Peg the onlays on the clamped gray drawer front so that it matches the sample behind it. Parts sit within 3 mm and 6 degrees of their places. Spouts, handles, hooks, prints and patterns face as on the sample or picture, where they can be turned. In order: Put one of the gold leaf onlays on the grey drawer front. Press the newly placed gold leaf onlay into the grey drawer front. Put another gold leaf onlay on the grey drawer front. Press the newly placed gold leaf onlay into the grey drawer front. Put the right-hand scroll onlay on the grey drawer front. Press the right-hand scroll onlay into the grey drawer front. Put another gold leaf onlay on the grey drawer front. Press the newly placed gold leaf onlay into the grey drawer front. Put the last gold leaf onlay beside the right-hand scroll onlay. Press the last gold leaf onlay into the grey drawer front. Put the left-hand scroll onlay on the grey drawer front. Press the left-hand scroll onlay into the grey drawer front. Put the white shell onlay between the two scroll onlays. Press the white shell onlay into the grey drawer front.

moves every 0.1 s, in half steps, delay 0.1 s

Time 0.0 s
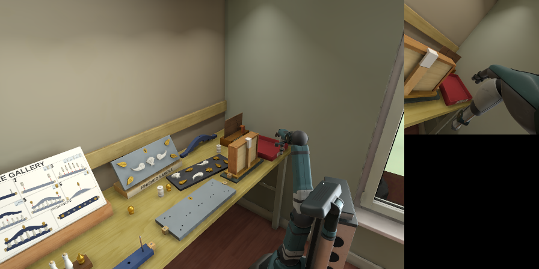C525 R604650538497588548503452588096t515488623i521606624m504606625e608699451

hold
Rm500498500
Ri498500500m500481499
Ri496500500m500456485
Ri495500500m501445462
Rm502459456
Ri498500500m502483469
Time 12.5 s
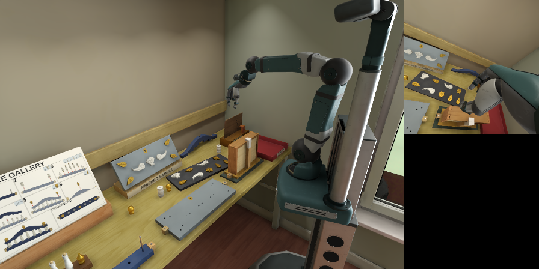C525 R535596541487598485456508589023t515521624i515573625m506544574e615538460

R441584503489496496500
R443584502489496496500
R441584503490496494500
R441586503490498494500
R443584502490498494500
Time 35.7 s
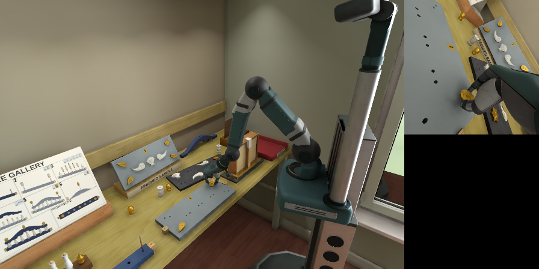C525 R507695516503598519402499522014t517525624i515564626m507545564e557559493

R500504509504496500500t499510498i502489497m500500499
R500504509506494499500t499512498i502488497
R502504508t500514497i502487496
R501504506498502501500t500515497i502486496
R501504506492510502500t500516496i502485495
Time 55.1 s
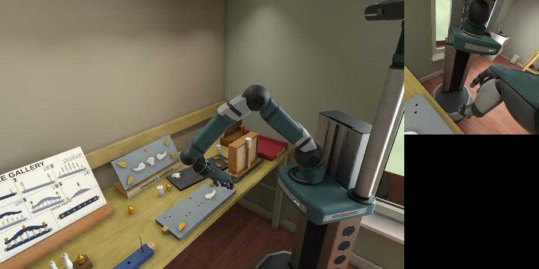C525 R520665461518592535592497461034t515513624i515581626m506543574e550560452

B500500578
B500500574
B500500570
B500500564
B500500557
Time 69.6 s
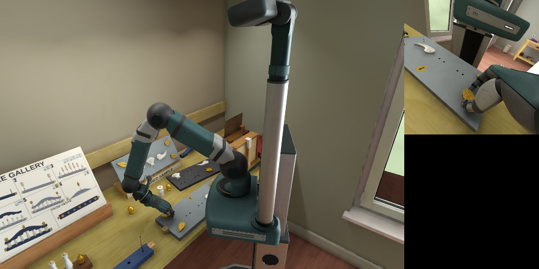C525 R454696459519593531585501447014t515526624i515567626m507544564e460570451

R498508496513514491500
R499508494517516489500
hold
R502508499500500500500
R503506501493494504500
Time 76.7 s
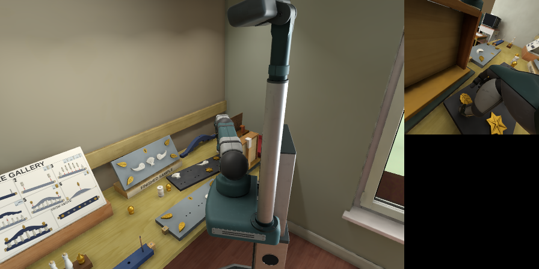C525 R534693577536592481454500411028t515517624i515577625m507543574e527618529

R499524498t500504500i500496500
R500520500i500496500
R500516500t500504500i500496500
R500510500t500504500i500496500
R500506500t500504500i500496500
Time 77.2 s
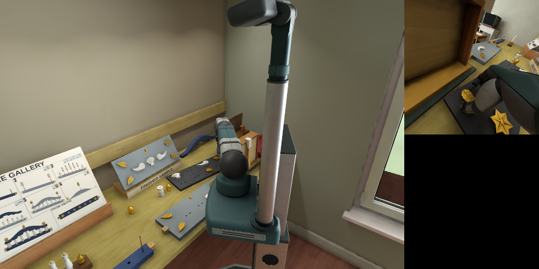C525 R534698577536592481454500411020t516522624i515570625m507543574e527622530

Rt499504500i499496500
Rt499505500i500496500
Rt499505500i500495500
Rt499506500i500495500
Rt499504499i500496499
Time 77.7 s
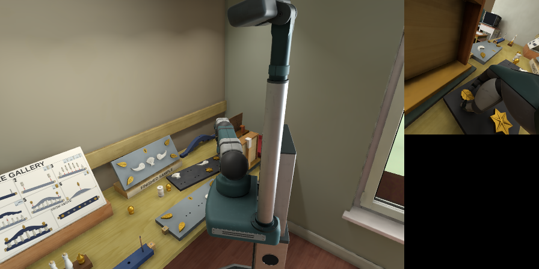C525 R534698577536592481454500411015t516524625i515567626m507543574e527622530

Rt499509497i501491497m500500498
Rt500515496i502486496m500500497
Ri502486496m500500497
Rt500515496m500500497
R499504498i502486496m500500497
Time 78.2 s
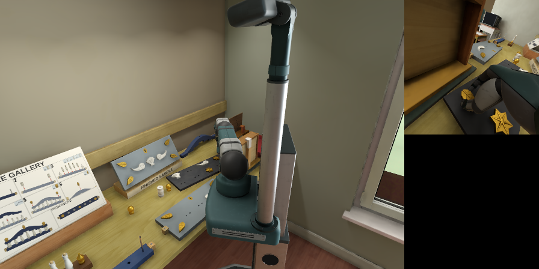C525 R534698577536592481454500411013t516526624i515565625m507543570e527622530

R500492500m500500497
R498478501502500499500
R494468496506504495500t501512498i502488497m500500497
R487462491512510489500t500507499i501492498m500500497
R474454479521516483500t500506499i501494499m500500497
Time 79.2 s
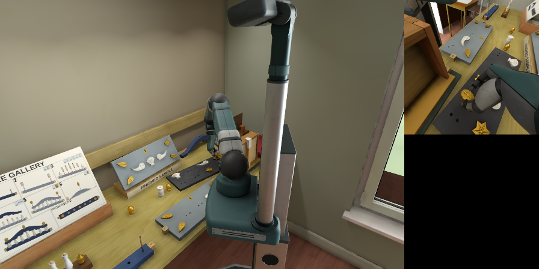C525 R518681566555583500437542435014t516526624i515565625m507545564e516576515

R433482442537534488500t501515497i502486496
R432488440537536493500
R431490443534538496500
R431492443532540502500t502514496
R428494442532540506500
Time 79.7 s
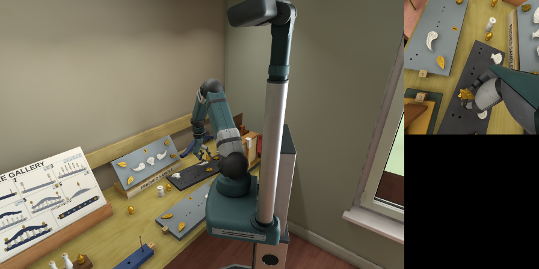C525 R498677550561579506424561476014t516526625i515565625m507545563e509558497

R427496440530540512500
R427496440528542515500
R427496438526542521500
R425498439523542524500
R424500438519542529500
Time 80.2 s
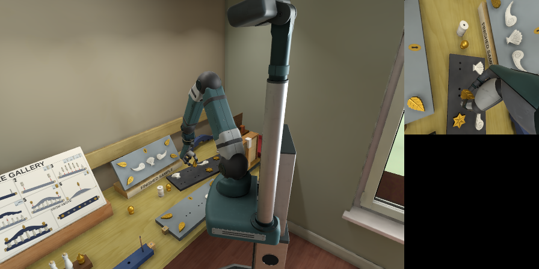C525 R479676535551586506415549522014t516526624i515565625m507545563e506548481

R426502437516542532500
R426502437514540536500
R426502437508538538500
R428504438505536540500
R435506441502532539500
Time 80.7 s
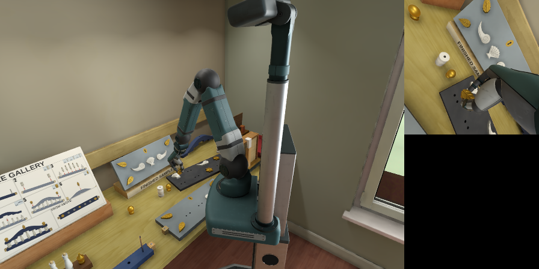C525 R459677519522598502419517556014t516526624i515565625m507545563e503545471

R443506448498526537500
R458506461498518528500
R471506474498512519500
R484504486498506510500t500512497i502488496
Rt500507498i501492498
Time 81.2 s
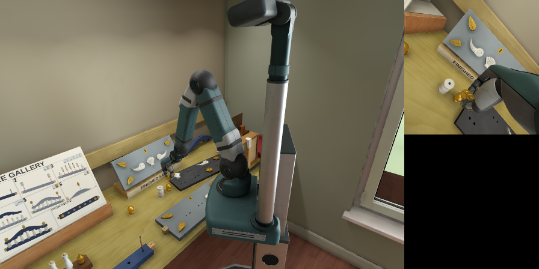C525 R449679510500600499427500568014t516526624i515565625m507545563e500546469

Rt500506499i501494499
Rm500499501
hold
Ri501493498 B494500499
B484500497
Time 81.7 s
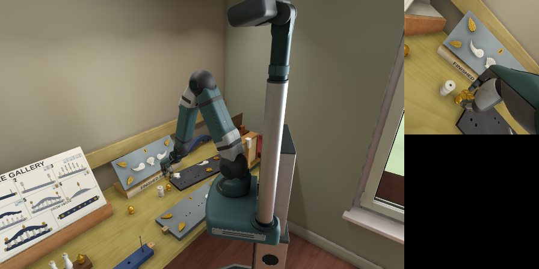C525 R449679510500600499427501568014t516526624i515566626m507544564e500546469

B471500494
B460500491
B451501489
B444501488
B438501489
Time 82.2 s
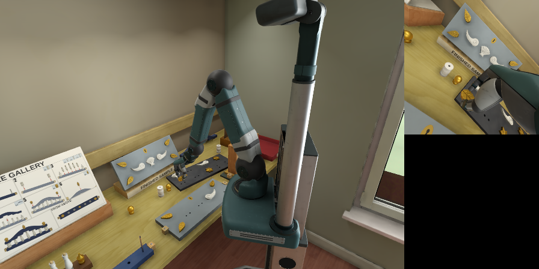C525 R473679508500600499429500571014t516525625i515566625m507544564e523546466

B434501489
B433501487
B434501487
B437501488
B442500489
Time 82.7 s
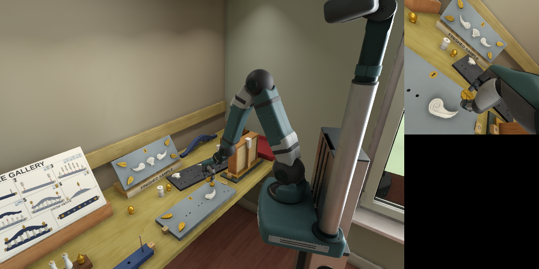C525 R510679503499600499433500574014t516525625i515566625m507544564e558546458

B450500491
B459500491
B469500492
B480500496
hold
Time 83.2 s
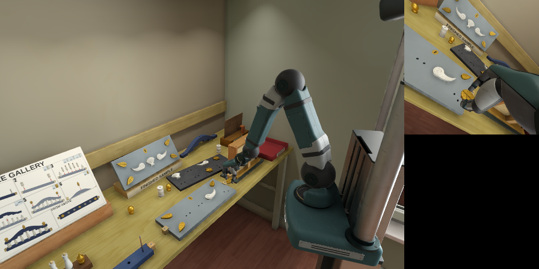C525 R532679499499600499434500576014t516525625i515566625m507544564e578546453

hold
hold
R485524505500498500500 B499500500
R469544509500496500500
R460556514500496500500
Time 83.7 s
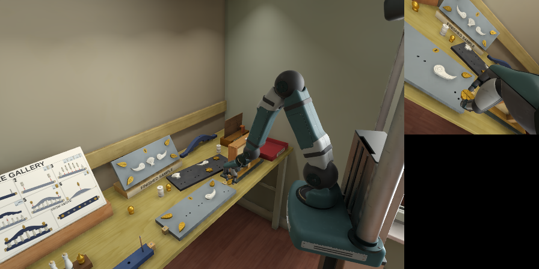C525 R529683500499600499433500575014t516525625i515566625m507544564e574549457

R462556513500496500500
R476544505t501508498
R491530500t501509498i501492498
R499514498501500502500t501508498i501493498
Rt501506499
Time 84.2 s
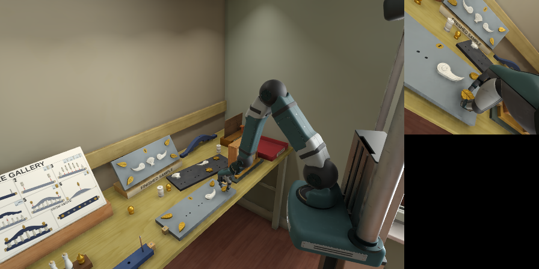C525 R524693501499600499432500573014t516526624i515566625m507544564e565557464

hold
hold
R500502500i501494499
R500506500501502502500
R501506502
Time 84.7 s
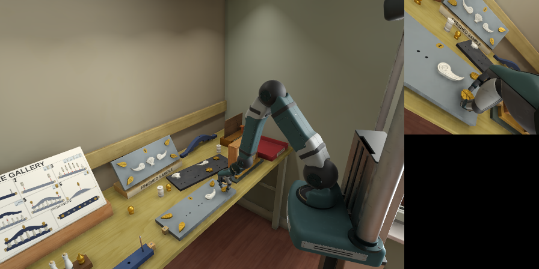C525 R524694501498600499432500574014t516525624i515566625m507544564e565557464

R501506502
R500504500
R497504499
R498502501
R501502502
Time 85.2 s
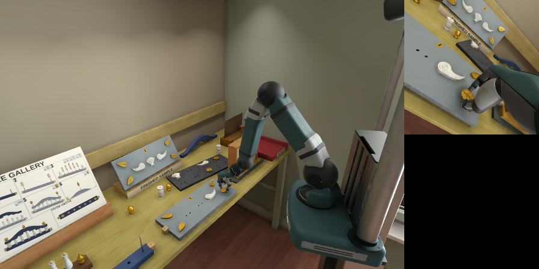C525 R523695501498600499432499574014t517525624i515566625m507544564e564558465

R503502501500502500500t500508498i501492498
R504504498t500510498i501491498
R504504498t500511497i502489497m500501499
R505504502t500512497i502488497
R504506504t500514497i502486496
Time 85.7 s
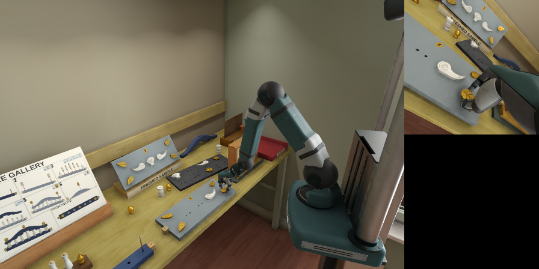C525 R524695501498600499433499574014t517526624i516566625m507545563e564558465

R504506504503496496500
R504506504504494496500
R505506506504494496500i502486496
R506506504500502500500
R506506504491518509500
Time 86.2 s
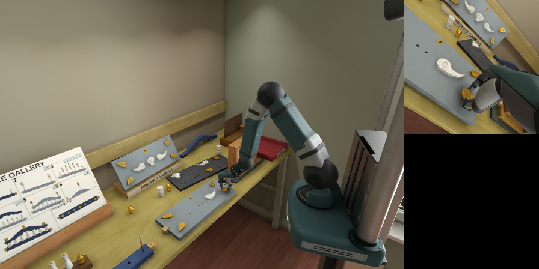C525 R525696502499600501431498572014t517526624i515565625m507545563e564559466

R505508502491520509500
R503510501496504502500
R500510500501496497500
R500508500501496497500
hold
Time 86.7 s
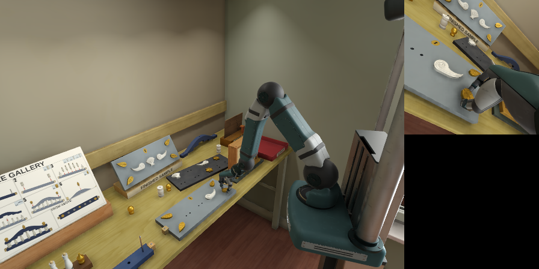C525 R525696502496600498436499576014t517526624i515565625m507545563e564559467

hold
R502504499t500507498i501493498
R500500500t500501500i500499500
R500492500t500498500i500502500
R502482499t500496500i500504500
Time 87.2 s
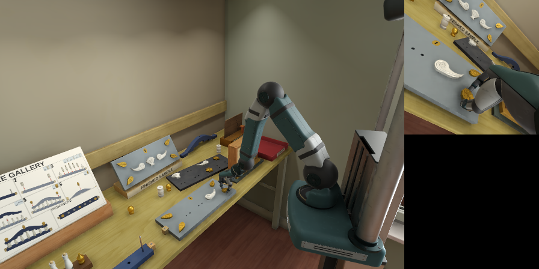C525 R525696502497600498435499576016t517524625i515567625m507545563e565559466

R510480493t500496500i500504500
R520484486t500497500i500504500m500499502
R524492481499502498500t499499500m500498506
R526498480m499498507
R518504487i500501500m499499507
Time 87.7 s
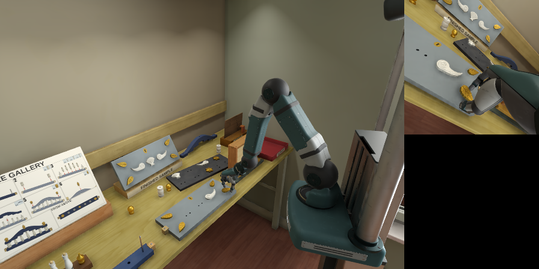C525 R530692499497600498436500577021t516521625i515571625m507543568e568555463

R508508494t499500500m500500505
R502514499m500500502
R500518500m500500502
R500520500m500501502
R502528499
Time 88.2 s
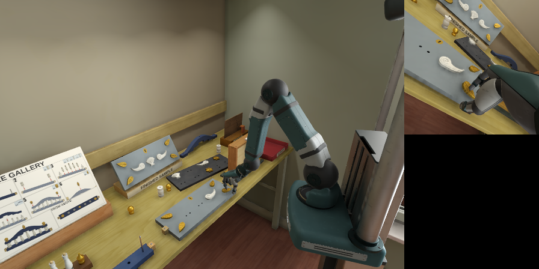C525 R530695498497600499436499577021t515521625i515571625m506543573e566557465

R502530499i500501501
R503534496
R503534496i499504502
hold
R504534496492500493500i499506503
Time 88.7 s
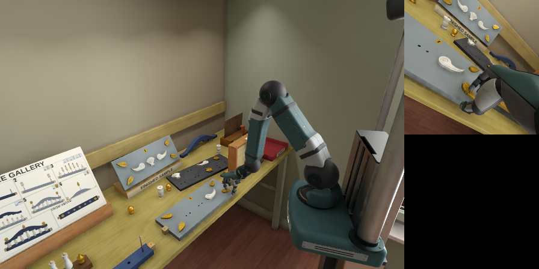C525 R530695499494600501436495577020t515521625i515568624m506544574e565558466

Ri500507503
Ri500508503
R504530496t500499500i500511503
R503514496496500496500i500512503
R499494503499500498500i500513502
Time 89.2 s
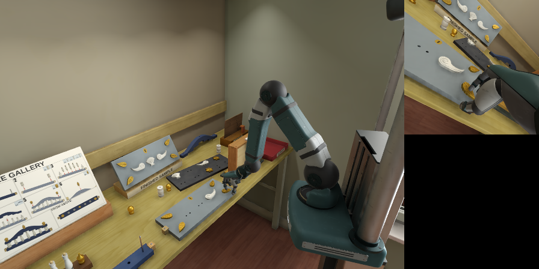C525 R530695498494600500437496577021t515520625i515570626m506544574e566557465

R491478518500502500500
R484466530i500501499
R477462547497504499500i500495499
R469466567497506499500i500494499
R463478586497508499500
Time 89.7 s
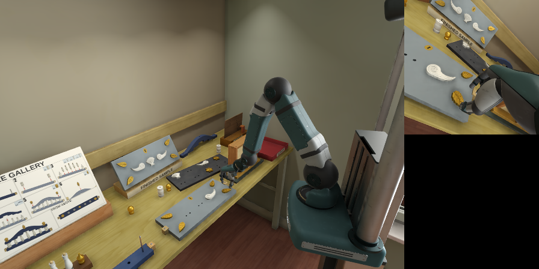C525 R525687508494600500439496579025t515520625i515576626m506544574e570554463

R460490594498508501500
R457498598498508501500i500499500
R457500598498508501500
R457500598498508501500
R457500598498508501500
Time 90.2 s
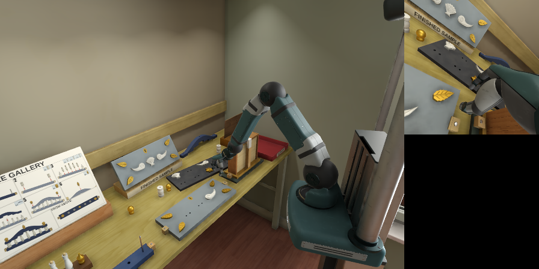C525 R514686533494600498445499584024t515520625i515574626m506544574e566562473

R458500599500506500500
R457500598501506502500
R457500598501506502500
R456502596498506501500
R460512590498506501500
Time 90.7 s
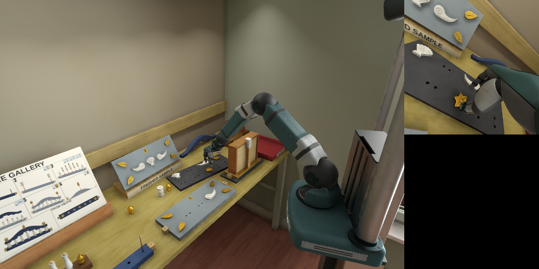C525 R502686559494600496450500587024t515520625i515574626m506544574e562577484

R467522577
R477530556501502502500
R483532538
R492522520
hold
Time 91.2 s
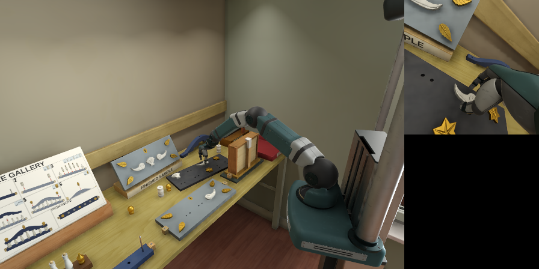C525 R496693573494600496452501588024t515520625i515574626m506544574e558592491

hold
hold
R500512500t500505500i500494500
R498524501502498499500
R498526501t500505500i500494500
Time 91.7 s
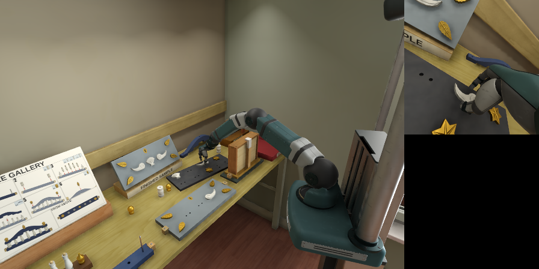C525 R496695573494600496452500588018t515523625i516570626m506544574e558594491

R500522500t500505500i500494500
R500514500t500505500i500494500
R500510500t500505500i500493500
R500506500t500505500i500493500
Rt500505500i501493500
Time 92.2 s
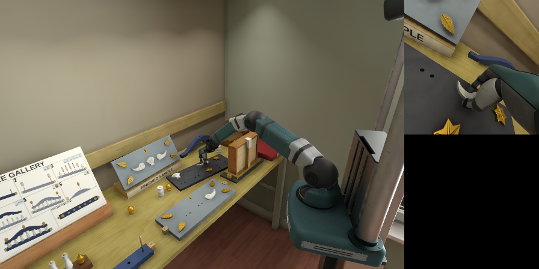C525 R496698574494600497451499587008t515529625i515563626m506544574e557596492

Rt500503499i501494498
Rt500508497i501490496m500500498
Rt501513495i502485494m500500497
Rt501515495i502485494m500500497
Ri502485495m500500497
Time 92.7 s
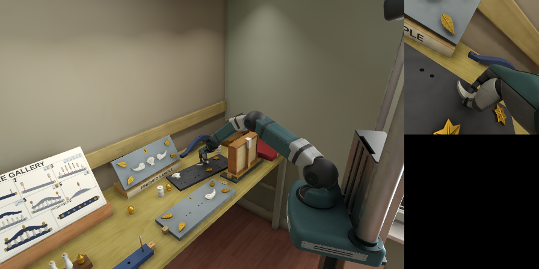C525 R496699574494600497451499587006t515531624i516560625m507544571e557596492

Rm500500497
Rm500500497
hold
Rm500500497
R502492499
R501478497500500500500
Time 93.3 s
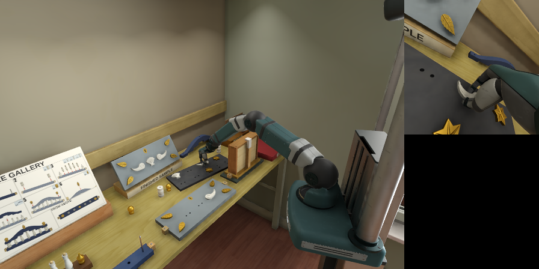C525 R496698573494600497451500587006t515531624i515560626m507544567e557596492

R498464487m500500497
R495456471499500503500t502512497i502487496
R492458448498500505500t501507498i501492497m500500497
R489462429498500505500m500501498
R487472412497500508500t501506499i501493498
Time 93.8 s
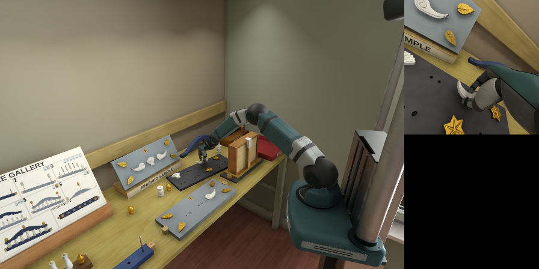C525 R494688563490599497451498587007t515530624i516560625m507545563e558583486

R486484402496500509500t501508498i501492498
R484494396496500509500t501507498i501494498m500500501
R483498399496500509500t500509498i501492498
R485500398496498509500t500507498i501493498
R484502396496498509500t500508498i501491497
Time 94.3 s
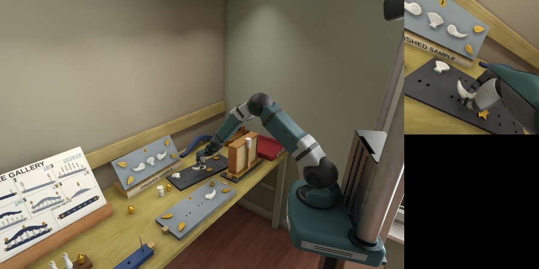C525 R490686537481598494451496587007t515531624i515561626m507545563e557570474

R482502397493496508500t501507499i502492498
R482500397493496508500t501509498i502491497
R484500396494496510500t501507498i501492498
R483500395494494510500
R482500397493494508500t501508498
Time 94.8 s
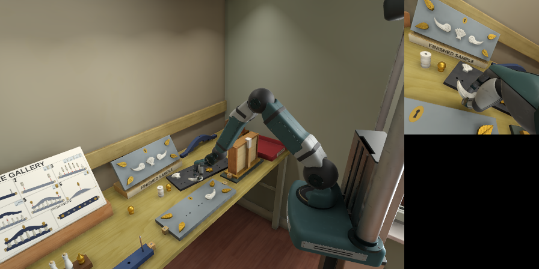C525 R486686510473596488448496586007t515530624i516560626m507545564e555563463

R482502397493492508500
R482502397493492508500t501510498i502490497m500500499
R483502395493492508500t501508498i502491497
R483500395490492507500t500507498i501492497
R482500397490490507500m500500501
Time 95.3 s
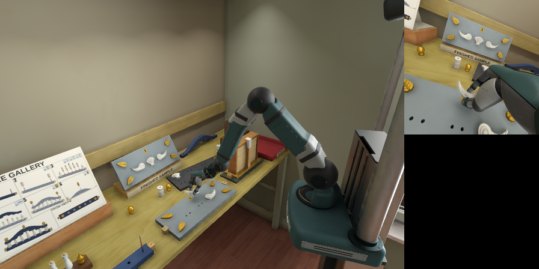C525 R482686483468592480443498582007t515530624i516560626m507545563e552560453

R484500405492490506500t501509498i501491498
R485504418492492506500t501508498i501493498
R488514437494494505500t501507498
R492524457
R497528477498498501500m500499500
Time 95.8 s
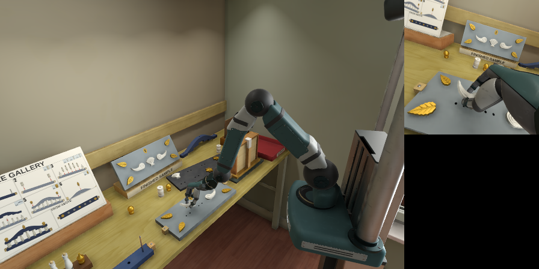C525 R478689464465589473438499578007t516530624i516560626m507545564e548561446

R498526492i501493498
R498516496
R499504498500500500500
hold
hold
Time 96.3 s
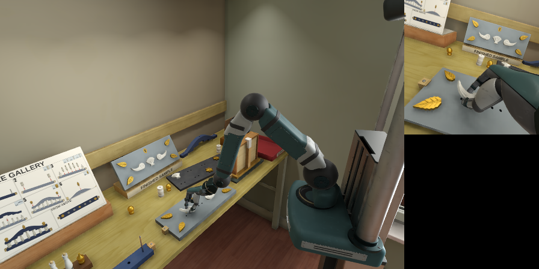C525 R478692463465589472437499578007t516530624i516560625m507544564e545564447

R500502500502498499500
R498504501504494494500
R496504502505490488500
R496504502504492491500
R500506500503496496500
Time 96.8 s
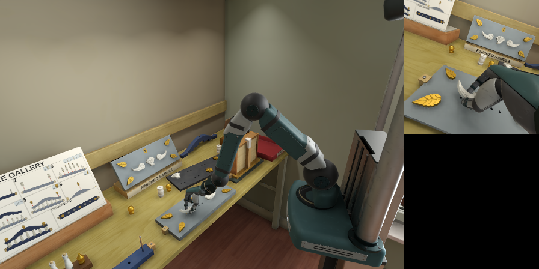C525 R478693463471592473433501574007t516530624i516560625m507544564e545564446

R500508500
R500506500
R501504502
R501502502
R498502501
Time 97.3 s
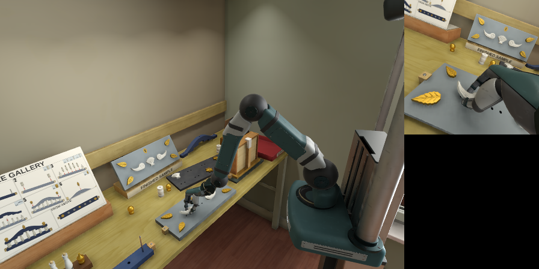C525 R478694463472592474433501574007t516530624i516560625m507544564e544565447

Rt500508498
R499502498t499507498
R500502496m500500501
R500504496
R498506496500498500500
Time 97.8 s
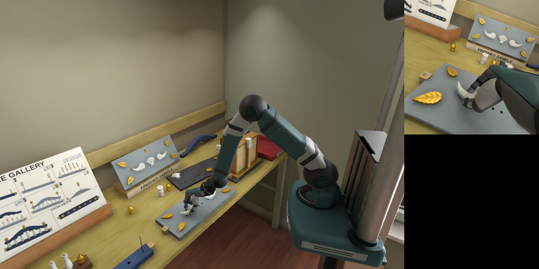C525 R478695462472592473433501574007t515530624i516560625m507544564e544565447

R496506497503496496500t501508499
R496506497504492496500t501509498i501491497m500500499
R496506496506490495500t501511498i501490497
R496506496504492496500t501512497i502488497
R496506497498502501500t501513496i502487496
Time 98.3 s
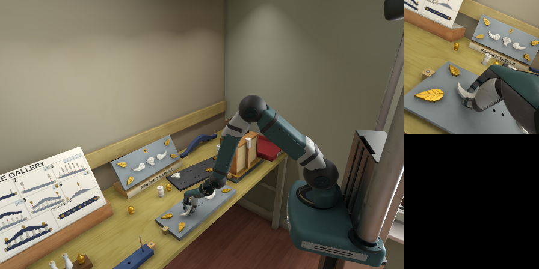C525 R477696462476594475428500570006t515531624i516560625m507544564e543566446

R497508499492512506500t501514496i502486495m499501499
R498508501489516510500t502514496
R498508501489514510500
R500510500497506504500
R499510498503496496500
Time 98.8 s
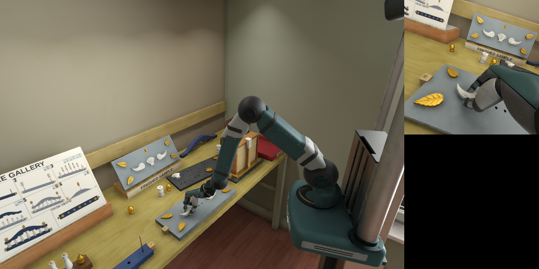C525 R477696462468591472435501576006t515531624i516559625m506545563e542567447

R500506500504494496500
R500504500
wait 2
R500502500t500507498i501493498
R500500500t499500500i500499500
R500492500t500498500i500502500
